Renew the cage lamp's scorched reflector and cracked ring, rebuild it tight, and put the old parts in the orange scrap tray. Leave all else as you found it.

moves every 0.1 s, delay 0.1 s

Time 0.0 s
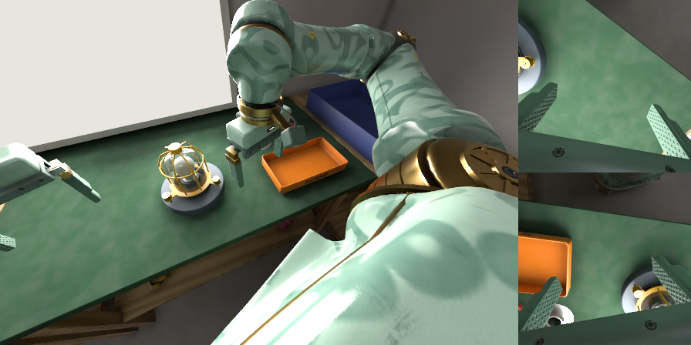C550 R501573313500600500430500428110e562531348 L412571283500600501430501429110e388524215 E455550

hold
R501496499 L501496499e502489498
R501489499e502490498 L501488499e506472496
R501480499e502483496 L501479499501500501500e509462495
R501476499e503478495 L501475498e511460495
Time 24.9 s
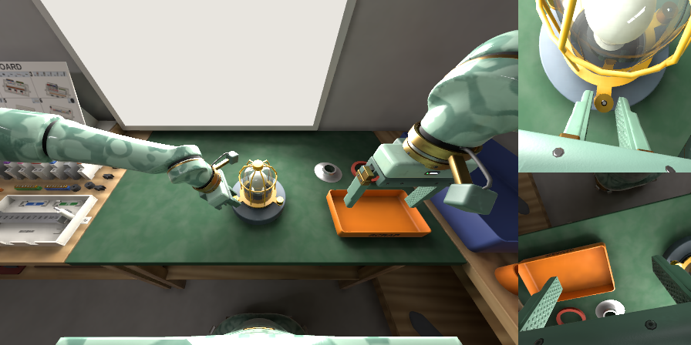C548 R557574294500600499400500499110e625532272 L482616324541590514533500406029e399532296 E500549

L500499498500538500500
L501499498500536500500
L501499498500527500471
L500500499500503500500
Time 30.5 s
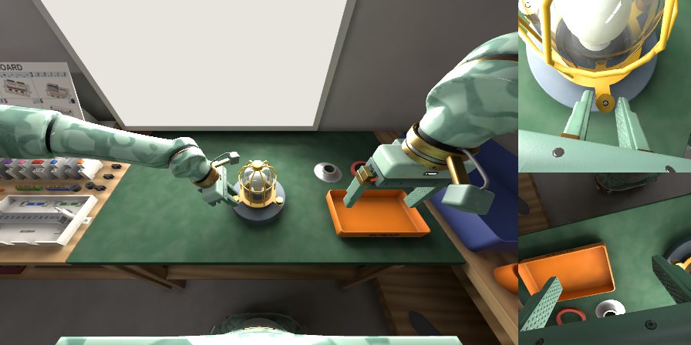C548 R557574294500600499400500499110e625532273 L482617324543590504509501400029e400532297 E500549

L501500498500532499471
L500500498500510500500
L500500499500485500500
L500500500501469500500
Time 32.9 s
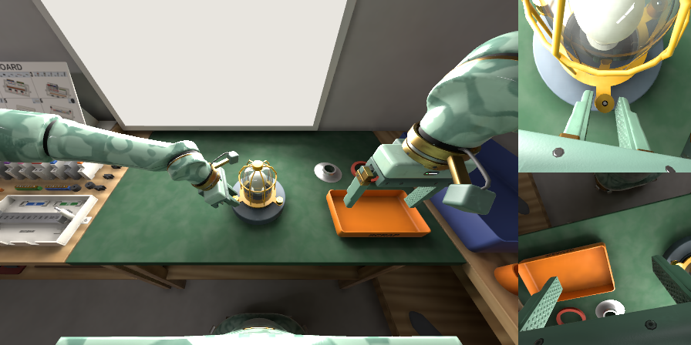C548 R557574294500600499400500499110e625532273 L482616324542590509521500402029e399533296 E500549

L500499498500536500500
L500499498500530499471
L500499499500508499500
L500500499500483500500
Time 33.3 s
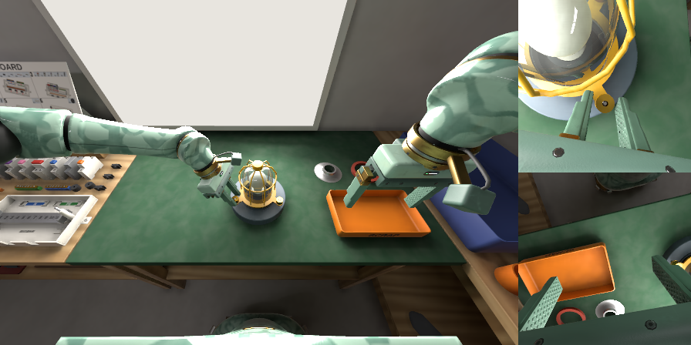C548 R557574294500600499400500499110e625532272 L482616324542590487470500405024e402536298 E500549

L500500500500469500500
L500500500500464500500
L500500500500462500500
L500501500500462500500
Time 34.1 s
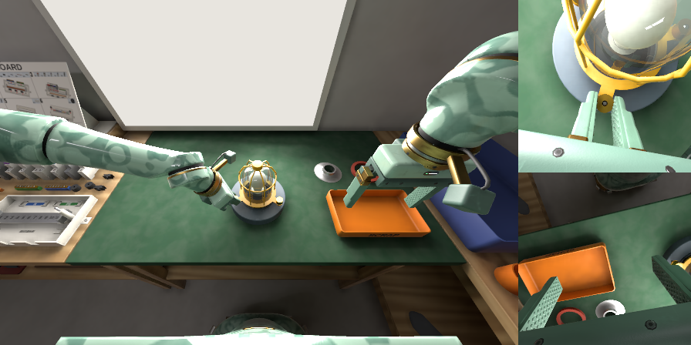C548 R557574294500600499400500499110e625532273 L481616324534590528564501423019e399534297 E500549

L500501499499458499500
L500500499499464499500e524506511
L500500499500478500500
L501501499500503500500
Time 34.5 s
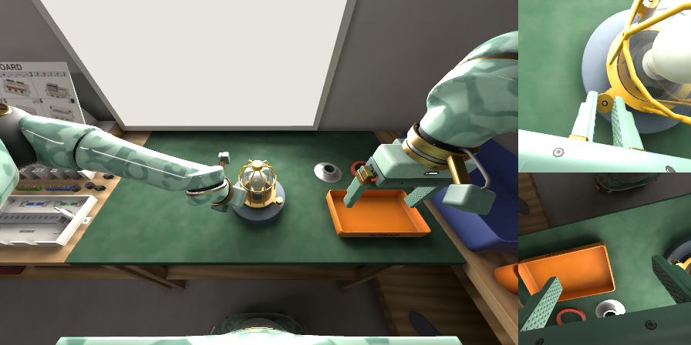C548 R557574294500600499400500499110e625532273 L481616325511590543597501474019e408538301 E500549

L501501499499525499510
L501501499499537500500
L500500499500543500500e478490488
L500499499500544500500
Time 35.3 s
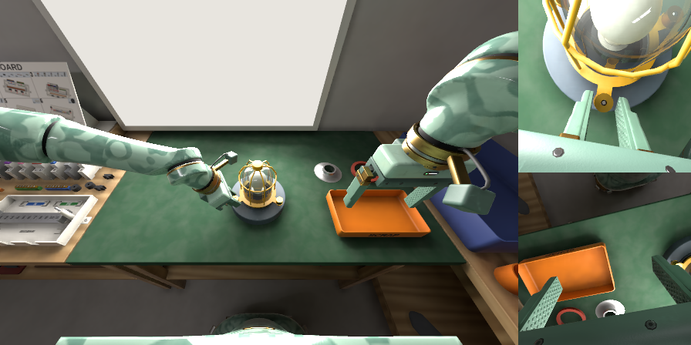C548 R557574294500600499400500499110e625532273 L482616324540590516538500407029e399532296 E500549

L501499499500539500500
L500499498500537500500
L500499498500534499500
L500499498500523499500
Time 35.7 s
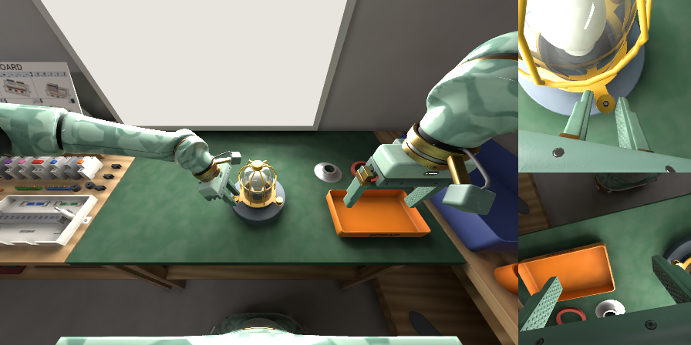C548 R557574294500600499400500499110e625532273 L482616324543590493483500402029e401534298 E500549

hold
L500500499500502500500
hold
hold
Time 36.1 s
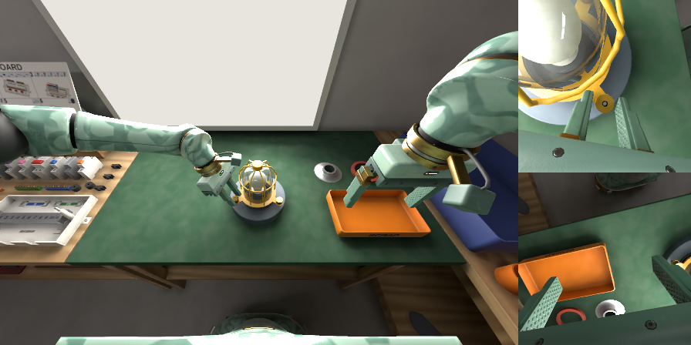C548 R557574294500600499400500499110e625532273 L482616324541590484463500407029e403535299 E500549

L500500500500487501471
L499500500500473501500
L499500501501465500500
L499500500500462500500e490492494
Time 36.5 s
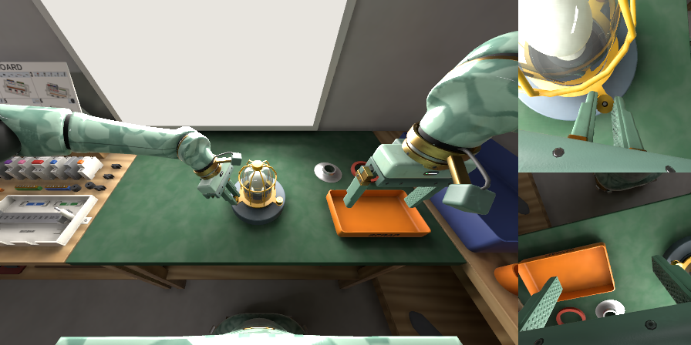C548 R557574294500600499400500499110e625532273 L482616324543590492482500402019e401534298 E500549

L499500500500460500500e491501495
L499500500500460500500
L499500499500459500500
L499500499500457500500
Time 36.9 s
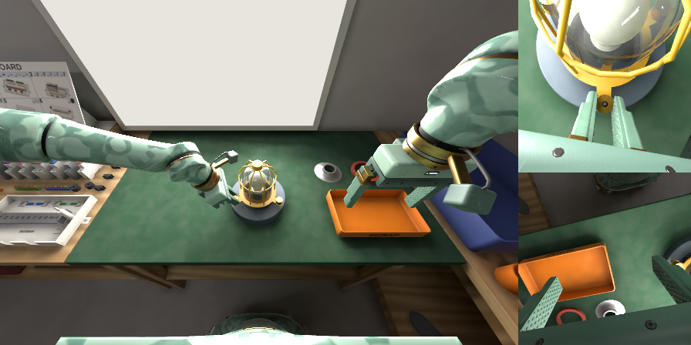C548 R557574294500600499400500499110e625532273 L482616324538590521547500412019e398534296 E500549

L499500499500456500500
L499500499500456500500
L500500499500460500500
L500500499500465500500e524505511
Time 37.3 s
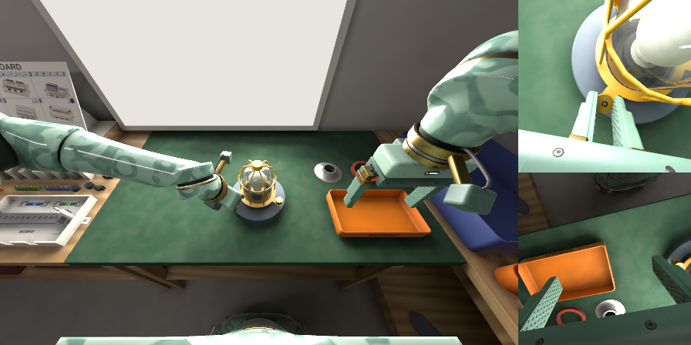C548 R557574294500600499400500499110e625532272 L481616325521590539588501452019e403539299 E500549

L500500498500484500500
L500500498500510500510
L500500498500530500500
L500500499499540500500e475493488
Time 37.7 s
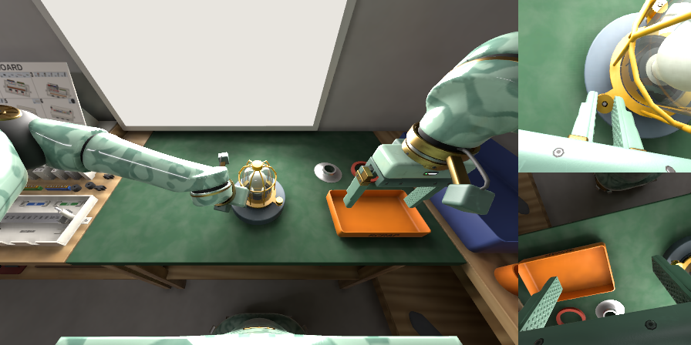C548 R557574294500600499400500499110e625532273 L481617324514590541594500466029e405540300 E500549

L501499499499544500500
L501499500500544499500e487485492
L500499499500542499500
L500499500500540499500
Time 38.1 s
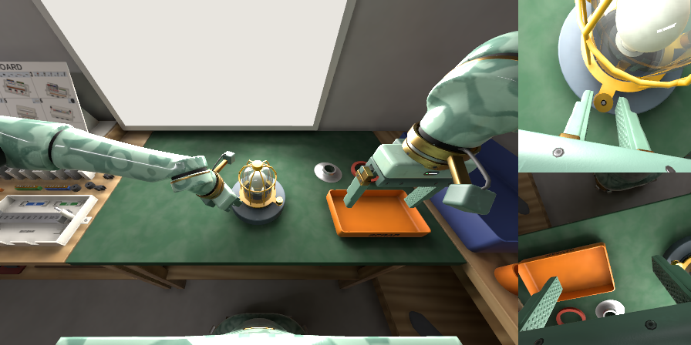C548 R557574294500600499400500499110e625532273 L482616324536590524554500416029e398533296 E500549

L500499500500538500500
L500499499500538500500
L500499498499538500500
L501499498499536500500
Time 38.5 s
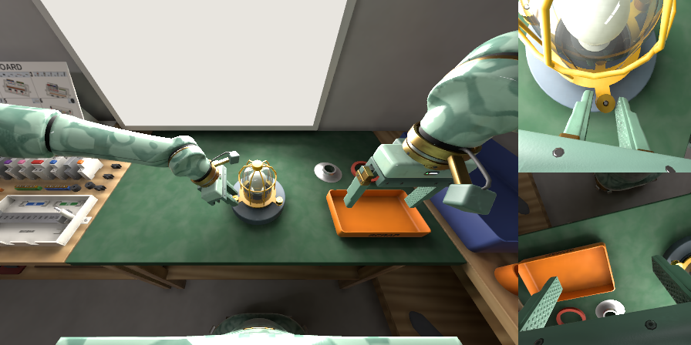C548 R557574294500600499400500499110e625532273 L481616324543590503506501400029e399532296 E500549

L501499498500529499471
L500500499500506500500
L500500500501481500500
L500500500501467500500
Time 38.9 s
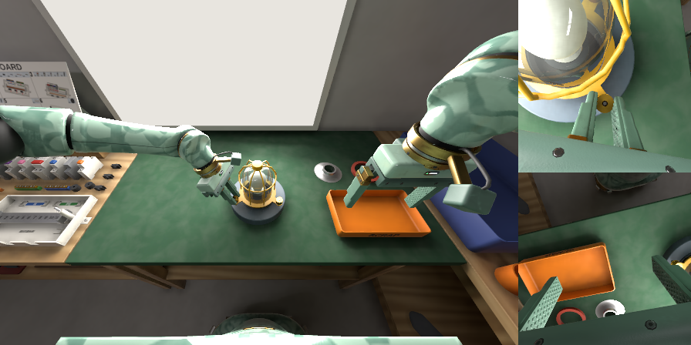C548 R557574294500600499400500499110e625532273 L482616324542590490476500403019e401534297 E500549

L500500500500462500500e490496494
L500500499500460500500e487509493
L500500499500459500500
L500500499500458500500
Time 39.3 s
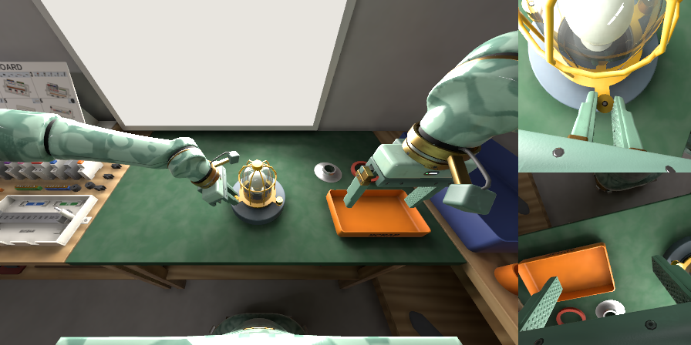C548 R557574294500600499400500499110e625532273 L481616324542590512527501404019e397535295 E500549

L500500499500457500500
L500500499500457499500e516509509
L500500499500457499500
L500500499500461499500
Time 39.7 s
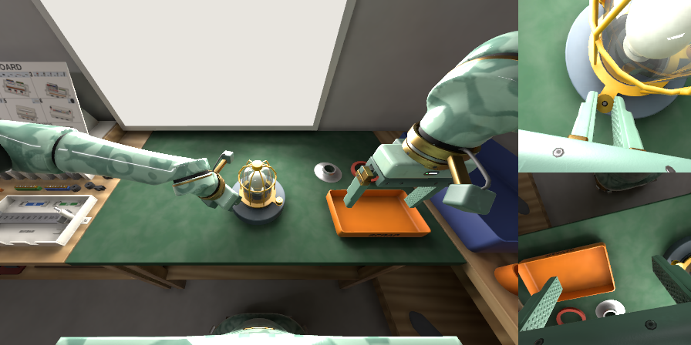C548 R557574294500600499400500499110e625532272 L481616325523590537584501446019e403539299 E500549

L500500499500466500500
L501500499500487500500
L501500499500513499510e491497496
L501500498500532500500
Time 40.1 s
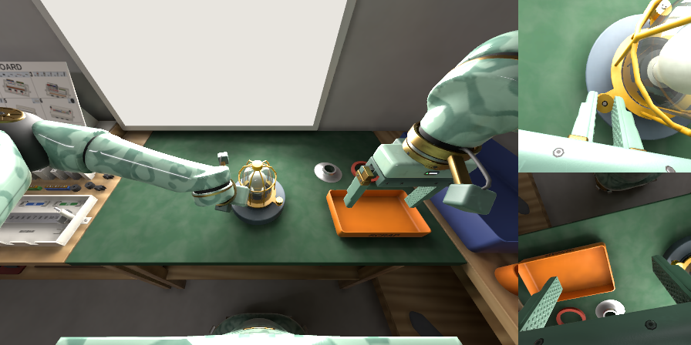C548 R557574294500600499400500499110e625532272 L481616325508590543598501480019e408541301 E500549

L501500498500540500500
L500500499499543500500
L500500499499544500500
L500499500500543499500e493484495
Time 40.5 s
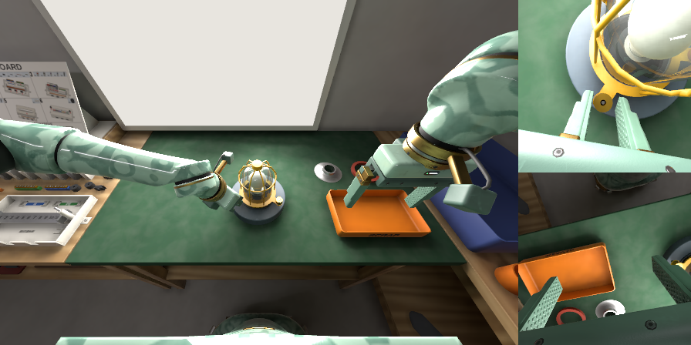C548 R557574294500600499400500499110e625532273 L481616324530590531572501431029e399538297 E500549

L500499500500541499500
L500498500500540500500
L501499499500540500500
L501499498499539500500
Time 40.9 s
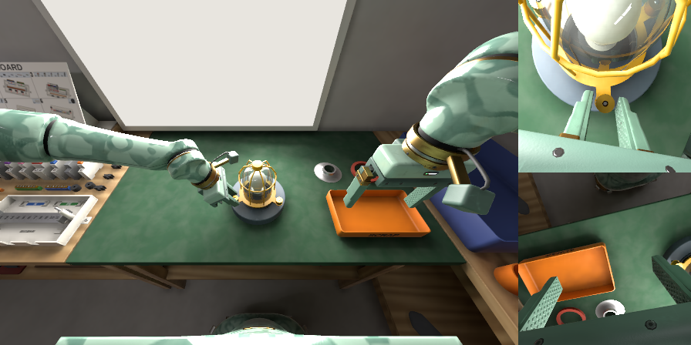C548 R557574294500600499400500499110e625532273 L481616325542590508518501402029e399533296 E500549

L500499498499535499500
L500499498500523499471
L500500498500498500500
L500500500501476500500
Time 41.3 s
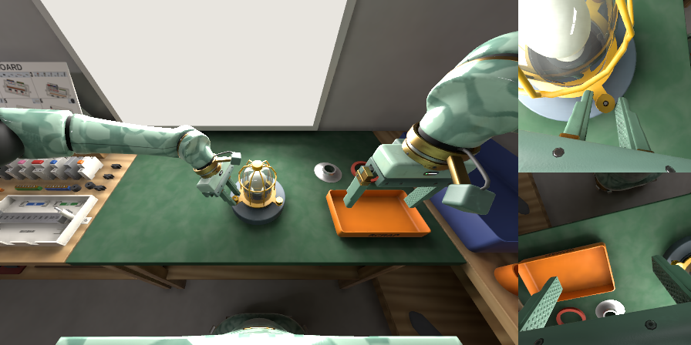C548 R557574294500600499400500499110e625532272 L481616324542590486469500405029e402536298 E500549

L500500500501466500500
L500500500500462500500e492493495
L500500500500461500500
L500500499500461500500
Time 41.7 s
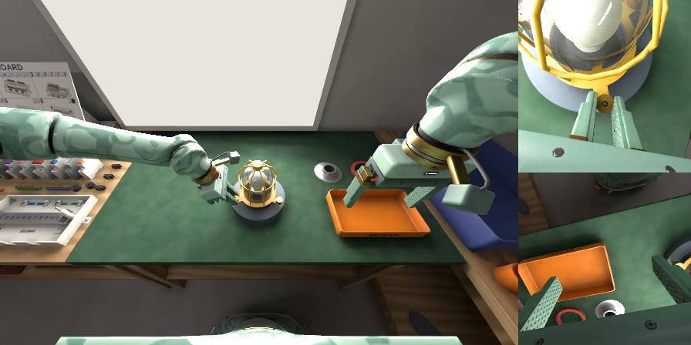C548 R557574294500600499400500499110e625532273 L482616324543590507515500401019e398533296 E500549

L500500499500460500500
L500500499500458500500
L500500499500457500500
L500500499500457500500
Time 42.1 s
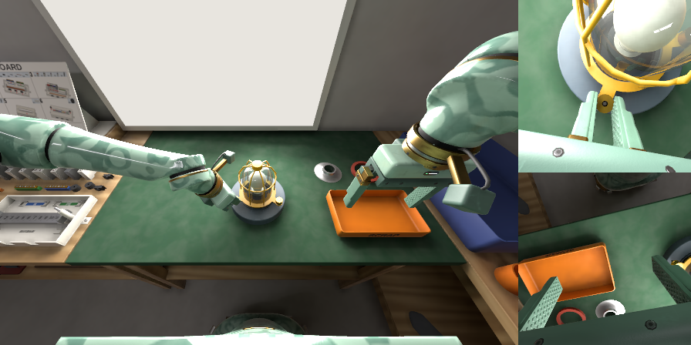C548 R557574294500600499400500499110e625532272 L481616325531590531570501428019e399536297 E500549

L501500499500461499500e525506512
L501500499500468499500
L501500499500490500500
L501500499500515500510
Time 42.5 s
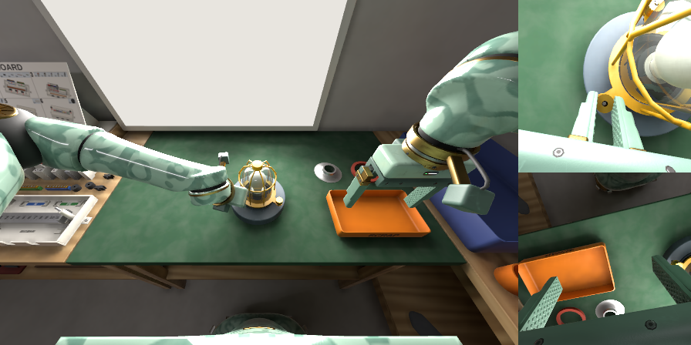C548 R557574294500600499400500499110e625532273 L481616325509590543598500479019e409540302 E500549

L501500499500532500500
L500500499499541500500
L500499499499544500500e479488489
L500499499500544499500
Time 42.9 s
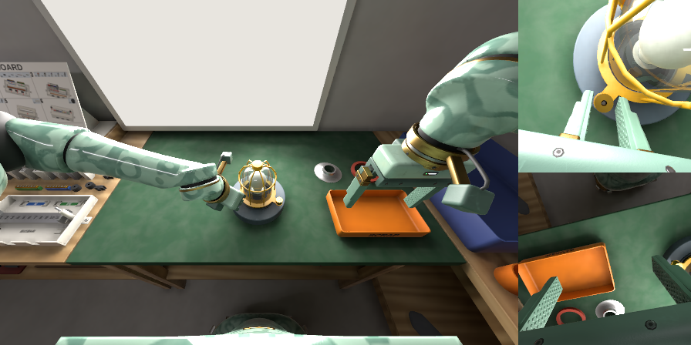C548 R557574294500600499400500499110e625532273 L481616325527590533577501436029e400537297 E500549

L501499499500542499500
L500499500500540499500
L500499499500539500500
L500499499500539500500
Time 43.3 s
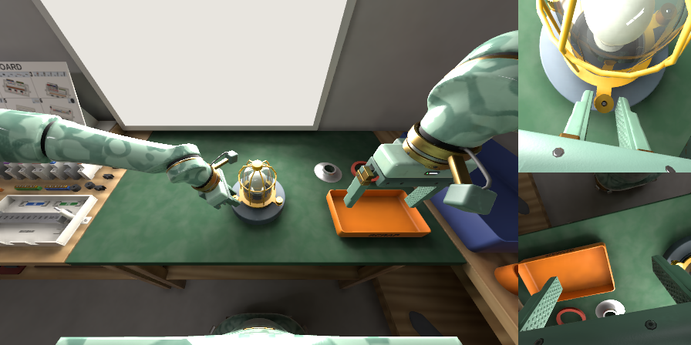C548 R557574294500600500400500499110e625532273 L481616324542590511524501403029e399532296 E500549

L501499498499537500500
L500500498499535500500
L500500498500529500500
L501499499500516499500
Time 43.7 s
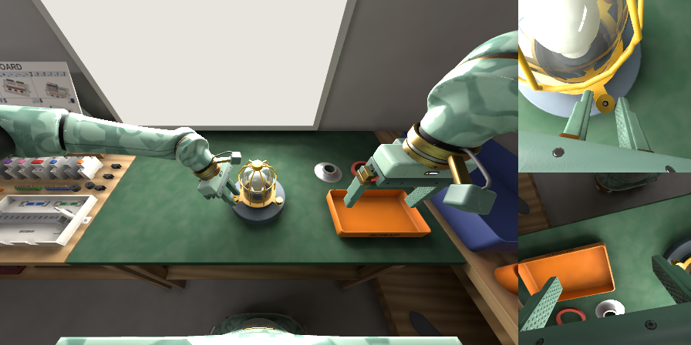C548 R557574294500600499400500499110e625532272 L481616324542590487471500404029e403535298 E500549

hold
hold
hold
hold
L499500500500487501471
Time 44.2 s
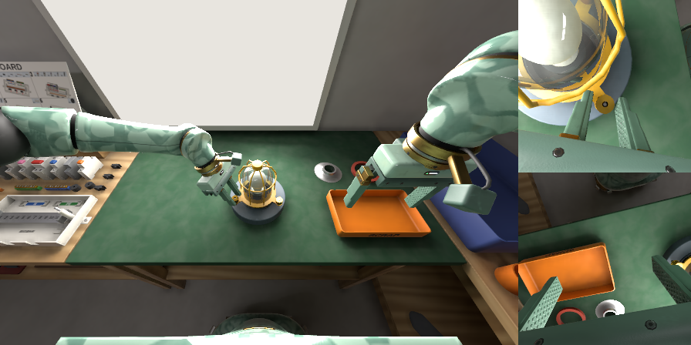C548 R557574294500600499400500499110e625532273 L482616324541590484463500407029e403536299 E500549

L498499500500473501500
L499499500501466500500
L499500500501463500500
L499500500500462500500
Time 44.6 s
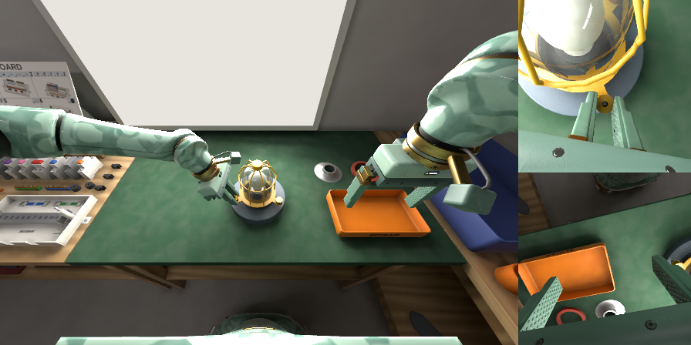C548 R557574294500600499400500499110e625532273 L481616324543590498495500400019e400533297 E500549

L499499500500462500500e499499499
L499500499500461500500
L499500499500458500500
L499499499500456500500
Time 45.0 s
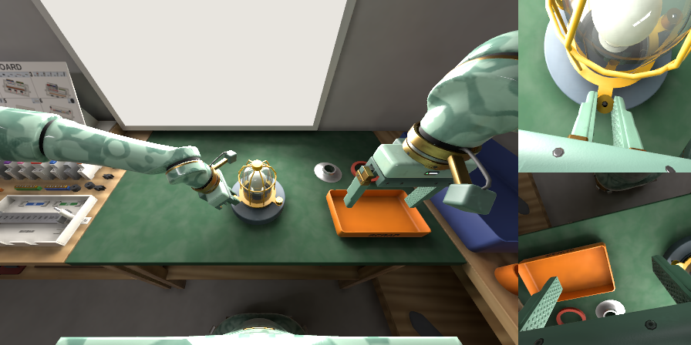C548 R557574294500600499400500499110e625532272 L481616324536590526558500418019e399534296 E500549

L499499499500456501500
L499500499500458501500e526506513
L499500499500463500500
L499499499500473500500
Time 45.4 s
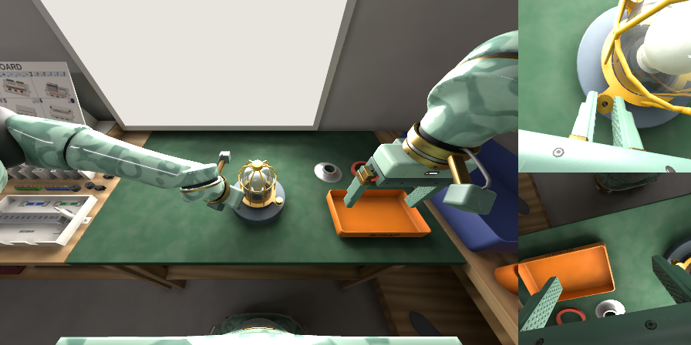C548 R557574294500600499400500499110e625532273 L481616325514590542595500469019e408538301 E500549

L500498499500486501500
L500497499
hold
hold
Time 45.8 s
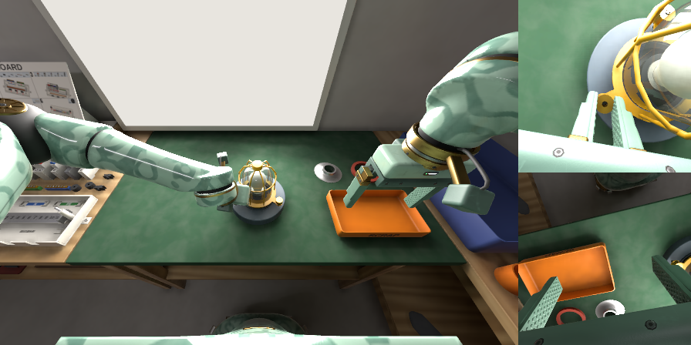C548 R557574294500600499400500499110e625532273 L481615325505590544599501487019e411538302 E500549

hold
hold
hold
L500499498
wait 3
R489499506500501500460 L499491498499501500500
R476499515500503500460 L498484499499503500500
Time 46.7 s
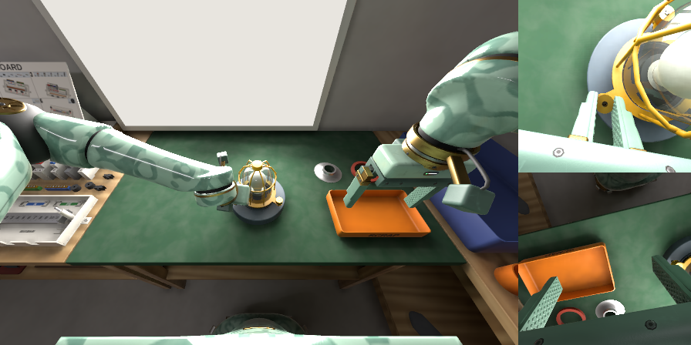C548 R556574295500600499400500499103e623532275 L481614325506590544599501486019e410537302 E500549

R464499523500506500462 L490488500500510500500
R457500528500509500500 L482497502500517499500
R453500531501512500500 L479505502500525499500e464498481
R452500533501514500500 L480511501500531500500
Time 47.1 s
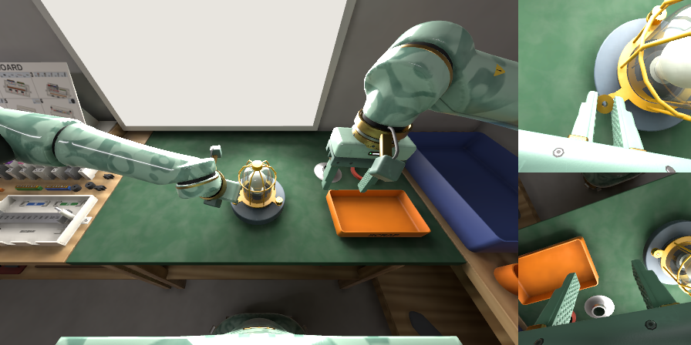C548 R541574305500600499400500510065e612531287 L476612325514590541594500467019e403535299 E500549

R453501532501515500500 L484513500500533500500
R452502532501516500500 L486515500499533500500
R452504532501515501500 L487519499499532500500
R453505532501514501500 L489521499500529499500
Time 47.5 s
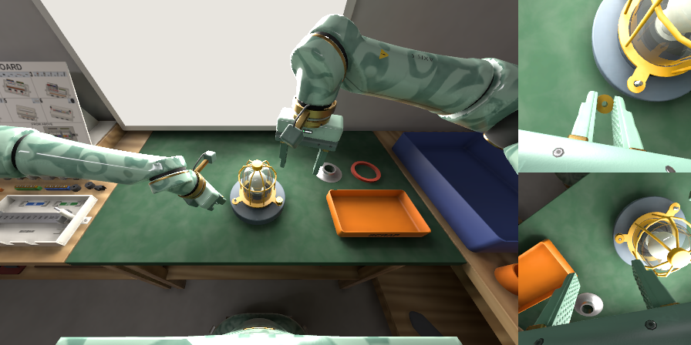C548 R520574320501600499405501532065e591531301 L469618325532590529567500426019e391535291 E500549

R455507531502512500500 L493521499501522499500e495510496
R458510528502510500500 L496518499501513500500e499512499
R469513521501507501500 L498515499500506500500
R481514513501504501500 L500512499
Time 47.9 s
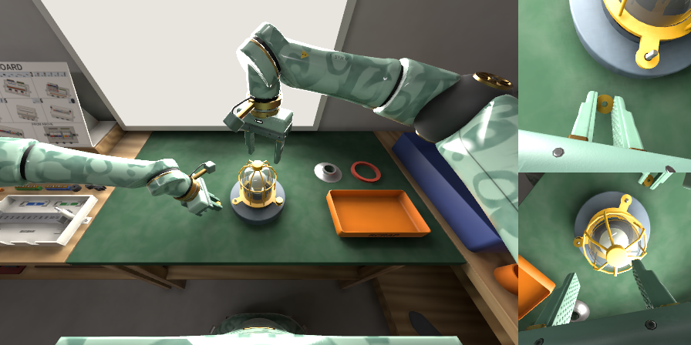C548 R500579332501600499412501548065e569532307 L466627325539590520544500410019e389539289 E500549

R492509506 L501506499
L500501499500500501514
R500499500
hold
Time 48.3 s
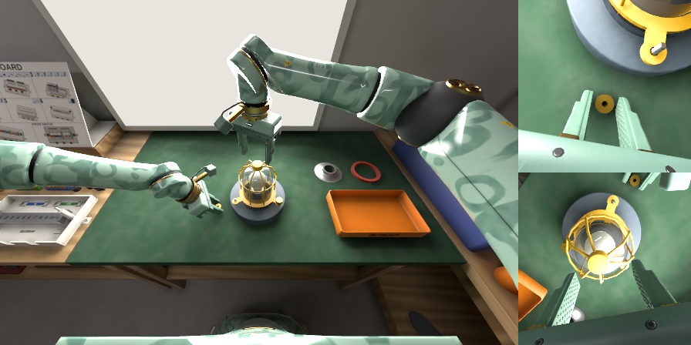C548 R497582335500600500413500550065e563534308 L466630325539590519543500410033e389541289 E500549

hold
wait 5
R501499499
hold
hold
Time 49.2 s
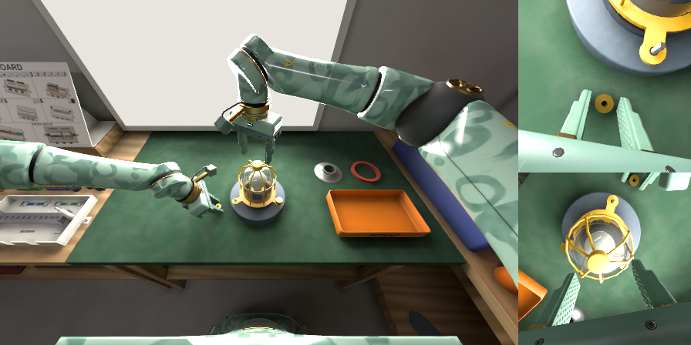C548 R497582335500600500413500550065e563534308 L466630325539590519543500410033e389541289 E500549

hold
R498509497500501500500
R497519495500502500500
R498522496
R499519498
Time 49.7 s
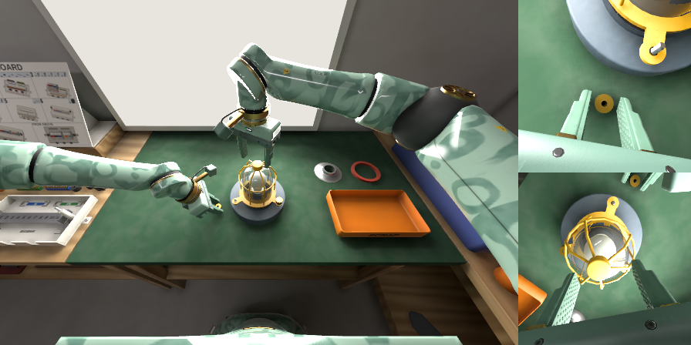C548 R496586334500600500414500551065e563537308 L466630325539590519543500410033e389541290 E500549

R500512499
R500504499500501500474
R500500499500502500500
R500499499500502500500
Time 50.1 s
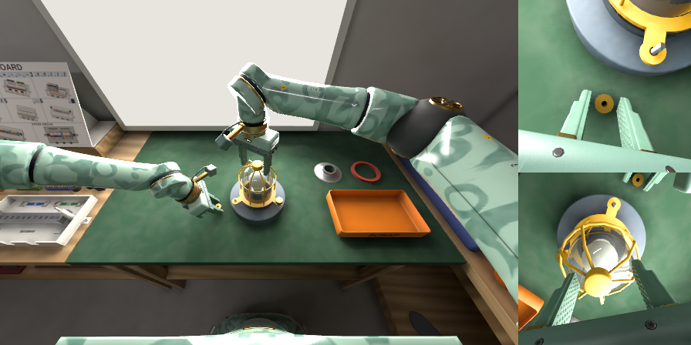C548 R496591333500600500415500552046e563540308 L466630325539590519543500410033e389541289 E500549

hold
R500499499500501500500
hold
R500499499500501500504
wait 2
R500499500500510500500e500506500
R501499500500521500500
